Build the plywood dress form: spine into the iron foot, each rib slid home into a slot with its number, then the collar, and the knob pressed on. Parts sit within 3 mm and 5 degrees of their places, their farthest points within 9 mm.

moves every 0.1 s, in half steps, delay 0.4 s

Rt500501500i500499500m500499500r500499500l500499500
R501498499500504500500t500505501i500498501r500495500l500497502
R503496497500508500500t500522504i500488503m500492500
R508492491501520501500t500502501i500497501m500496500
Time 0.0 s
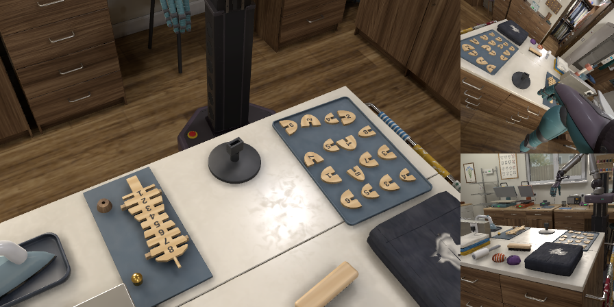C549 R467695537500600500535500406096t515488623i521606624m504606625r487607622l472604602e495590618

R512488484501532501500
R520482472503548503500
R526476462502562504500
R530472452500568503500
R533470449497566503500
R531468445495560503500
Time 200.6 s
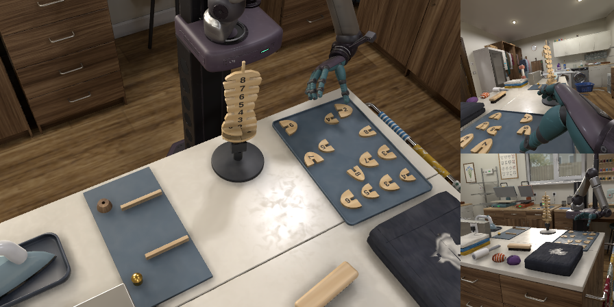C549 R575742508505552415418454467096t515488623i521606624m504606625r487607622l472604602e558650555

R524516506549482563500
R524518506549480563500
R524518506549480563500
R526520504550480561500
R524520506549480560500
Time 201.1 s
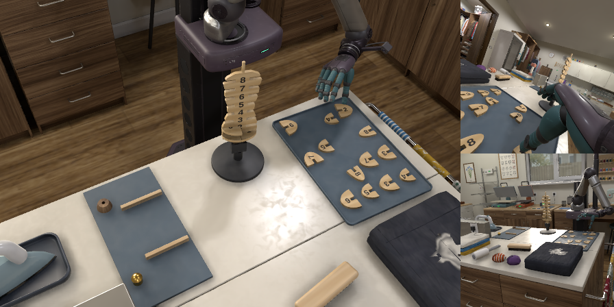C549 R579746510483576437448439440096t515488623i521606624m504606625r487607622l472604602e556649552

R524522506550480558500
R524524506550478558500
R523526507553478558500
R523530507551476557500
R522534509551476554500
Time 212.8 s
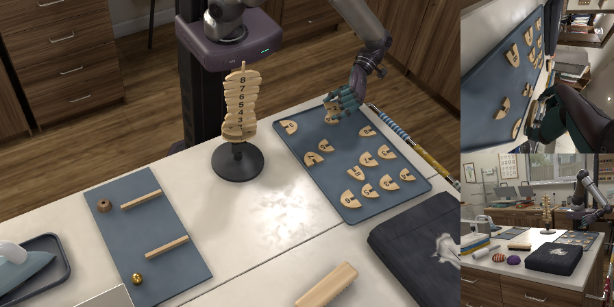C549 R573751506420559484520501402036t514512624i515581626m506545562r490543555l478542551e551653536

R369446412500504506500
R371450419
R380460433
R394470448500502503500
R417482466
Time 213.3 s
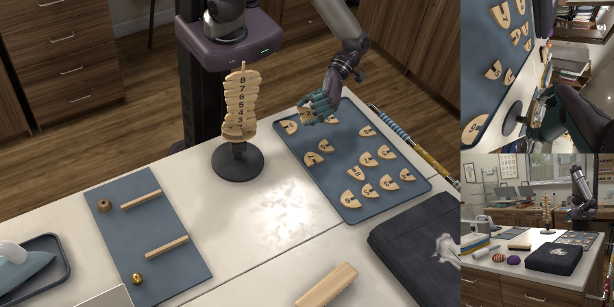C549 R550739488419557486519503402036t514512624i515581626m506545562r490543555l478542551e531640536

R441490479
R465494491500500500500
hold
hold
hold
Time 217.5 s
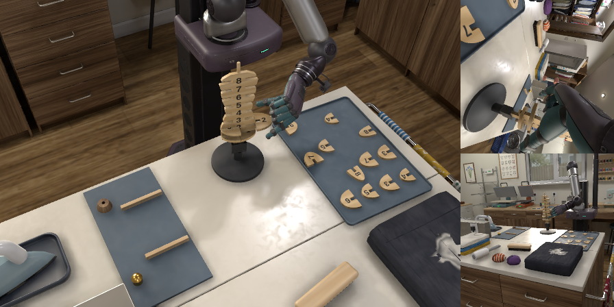C549 R525732476415550486517502401072t515488623i515606624m506544574r490541566l479540559e517633540

R487468515481428488500
R475464515485424487500
R466462517491424486500
R463464518495430488500
R461468516498438490500
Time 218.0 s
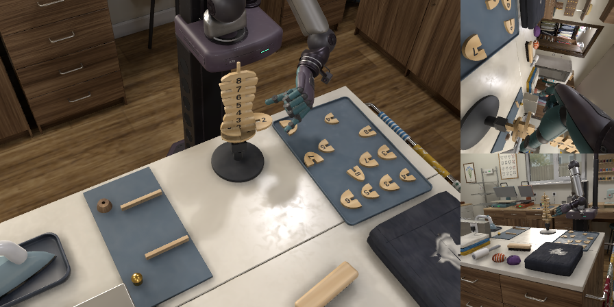C549 R533729477422549462539491408072t515487623i515606624m506544574r490541566l478539560e517630545

R463472515501446493500
R464476513501450496500
R464476510503454497500
R464478510503456500500
R462478509503458500500
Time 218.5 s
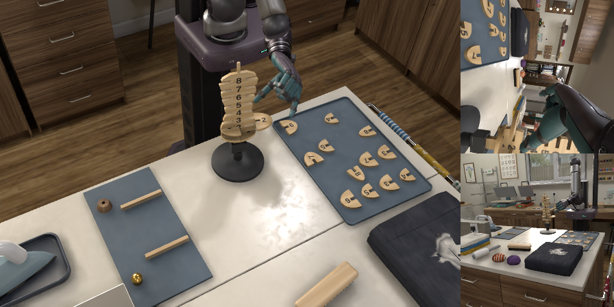C549 R529722478453550427575479437072t515487623i515606624m506544574r490541566l478539560e502623566

R459478509504456501500
R458476508504454501500
R457476509506452503500
R451478513504448504500
R441476515503438508500
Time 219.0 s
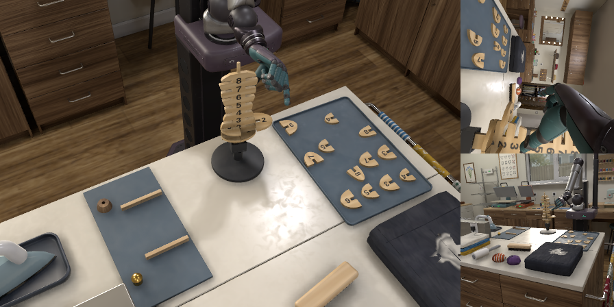C549 R523717479478551417590478463072t515487623i515606624m506544574r490541566l478539560e498622581

R427478518498430514500
R419488521490426518500
R422506524478430518500
R439534523463446518500
R467562519448466513500
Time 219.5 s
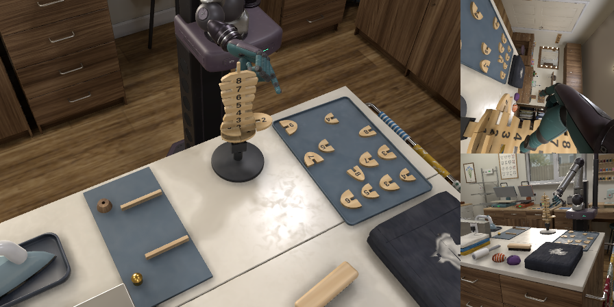C549 R517712480501552414597479489072t515487623i515606624m506544574r490541566l478539560e498622581

R499590513437490508500
R523604504435510504500
R537600495441522500500
R536586490452528500500
R530562487466524502500
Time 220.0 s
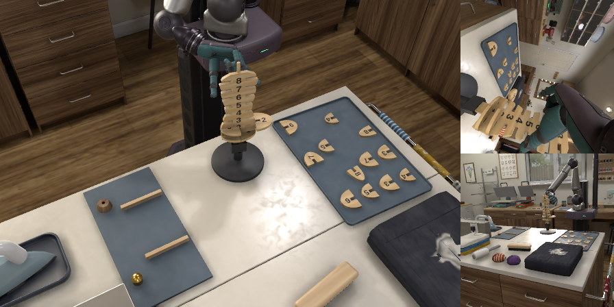C549 R504712484532544416594492532072t515487623i515606624m506544574r490541566l478539560e494624562

R522540487479516503500
hold
R505510497494504500500
hold
R500500500
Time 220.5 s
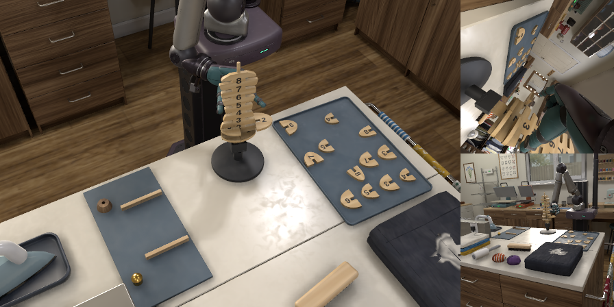C549 R509729482524507403597505524072t515487623i515606624m506544574r490541566l478539560e486634534

hold
hold
Ri500501500
Rt500495498i501507497m499502509r500500503
Rt499487493i503514492m498518529r499505523l501498509
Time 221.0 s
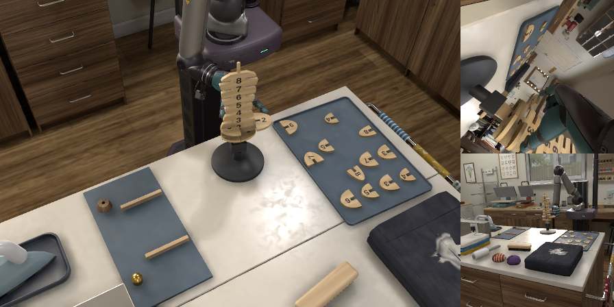C549 R510732481520503402598507520072t515487623i515606624m506544574r490541566l478539560e485638529

Rt498481488i505520487m498557539r496536546l498515537
Rt498483487i505519486m499579522r495574538l493555542
Rt500489490m500561504r498577514l488581515
Rt502495494i501505494r502548494l492568486
Rm500511495l499530483
Ri500501499m500506497r501510494l501509490
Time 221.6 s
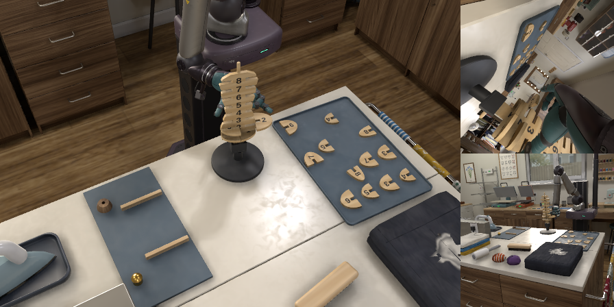C549 R510732481520503402598507520096t514471614i519622615m504581614r487560606l478543588e485638529

R500500500t500501501i500499501m500502500r500506498
R501500493t500504504i500497502m500498502r500503499
R502498483501500499500t500501501i500499500m500499500
R505498470501500496500i500500501m500500499
R505498461503500494500t500499499i500501500m500501499
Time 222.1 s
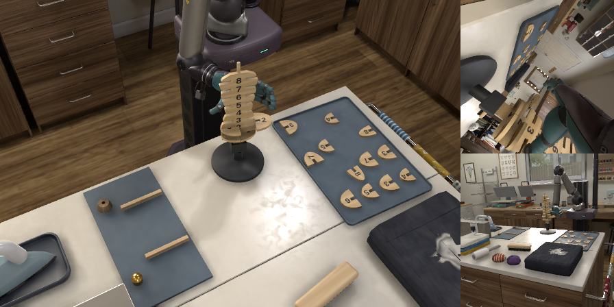C549 R510732481520503402598507520096t515464606i521630607m504630609r488628606l470622587e485638529

R508498456501500493500
R506498457
R506498463501500496500
R504498471t500503504i500495504m500496504r500496504l501498503
R505500486499500501500
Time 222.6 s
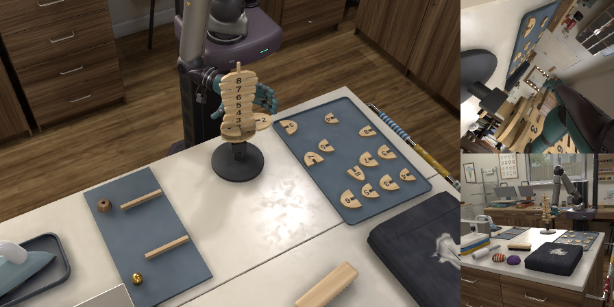C549 R511731476520503402598505520096t515465607i521628608m504629609r488629606l469623585e485638528

R503500497497500506500t500504504
R500500503t500503501i500498501m500499500r500495504l502495505
R497498503500500503500t500504502
Rt500504502i500497501m500499500r500496503l501496504
hold
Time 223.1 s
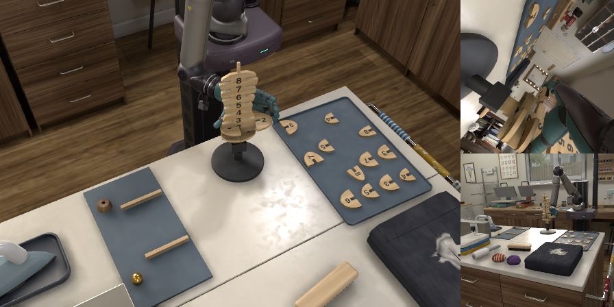C549 R512731470520503402598503520096t515467611i521624612m504625613r488626609l470622587e486639527

Ri500498502
Rt499502502
Rt499502501i500497502
Rt499502502m500499501r500499500l500499501
Ri500496502r500499501
R499500501t500503502
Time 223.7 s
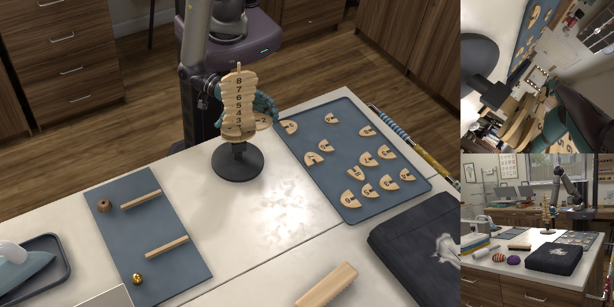C549 R512731470520503402598505520096t516470612i521623612m504624613r488620614l472616593e487639527

Rr500499501
Rt500504502i500495503m500498501r500498501l500499501
Rt500504502i500493504m500497502l500498502
Rt500505503i500492505r500498501
Rt501506503i500491505m500498501
Rt501507504i500490505m500498501l500499501
R496498502t501509504i500489505m500498501r500499501
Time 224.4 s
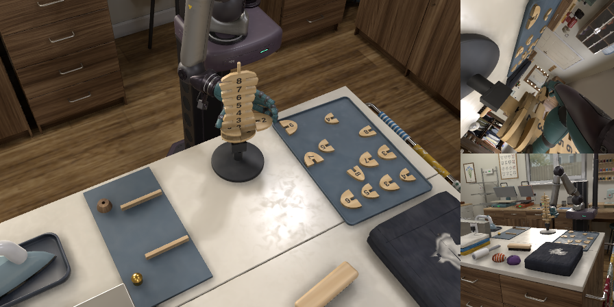C549 R512731471520503402598505520096t515472614i521623612m504622614r488618615l472615594e486639527

R493500502i500489506m500498502l500499501
R493500502t501510504i500488506m500498501r499499501
Rt501511505i500487506m500497501r499498501l500499501
Rt501512505i500487506m500497501r500498501l500498501
Rt501512505i500487506
Rt501513506i500487506m500498502r500499501l500499501
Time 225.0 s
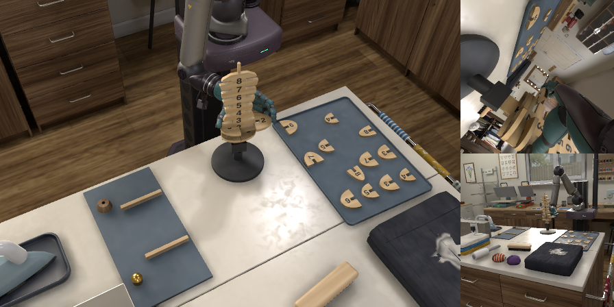C549 R512731471520503402598505520096t515475615i521622614m504618617r488616616l472613596e486639527

Rt502514505i500487505m500497501r500499501
Rt502516505i500487505m500497501r500498501l500498501
R499500501t501499499i501501500m500504499r500504497l500504497
R497500503499498501500t500497499m500505500
R495500503t501500500m500504499r500499501l500499501
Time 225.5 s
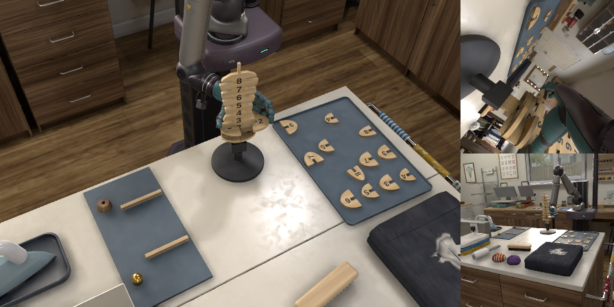C549 R511731471520503402598505520096t514478617i520616617m504614619r488614618l472611598e486639527

R495498503t501511505i500495502m500498501
Rt501523507i499489504m500494501
Rt501533507i499483506m500491502
Rt501530506i500482506
Ri500482506
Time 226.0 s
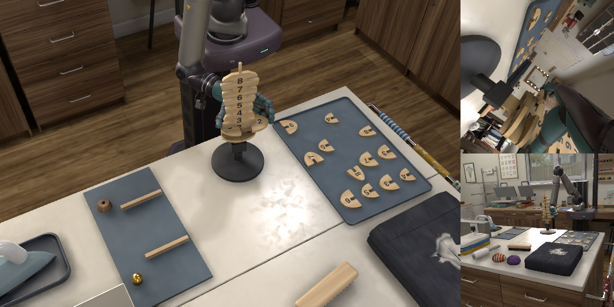C549 R511732471521503402598506521096t514478617i521618617m504617619r488615617l471612597e486639527

Ri499482505r500499500
Rt504520503i499484505m500499501r500498501l500499501
Rt504516503i499486505m500500501
Rt504513502i499491503m500501500
Rt503490497i499501501m500506500r500503498l500503498
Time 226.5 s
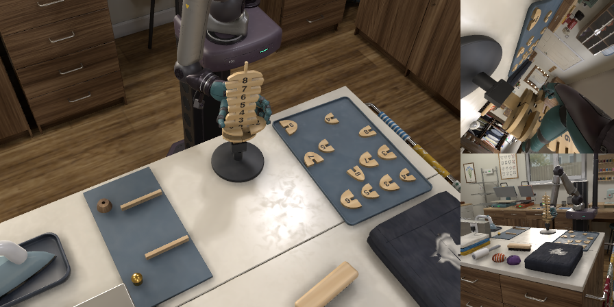C549 R510731471520503402598506520096t512490622i522613619m504608621r488613619l472610599e486639527

Rt504488496
Rt504488496
Rt501496499
Rt499502501
R497498503501500499500
R490496505503498497500
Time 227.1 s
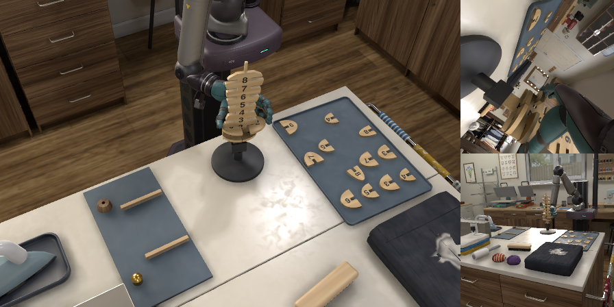C549 R510731471521503402598506521096t516480619i521614620m504613622r488614618l471611598e486639527

R486496506501496496500t500503501i500498501m500499501r500498501l500498501
R488496505i500497501
R490498502
R492500500500498503500i501496501
R493502502
R493502502i501496501
Ri501496502
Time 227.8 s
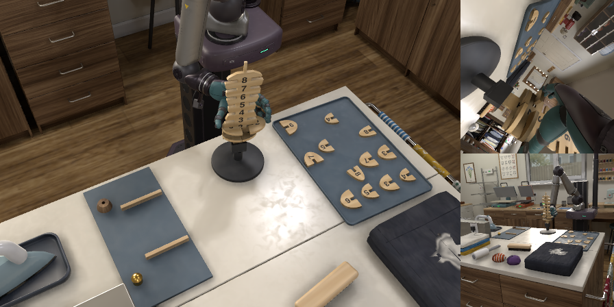C549 R509731472522503403597504522096t515481620i521614620m504613622r488613618l472609598e485639527

R496500502499500501500i501496502
Rt500502500i500498500m500498500r500495503l500496504
Rt500511503i500494502m500496501
Rt500522505i500489504m500493502
Rt500532504i500482505m500490501
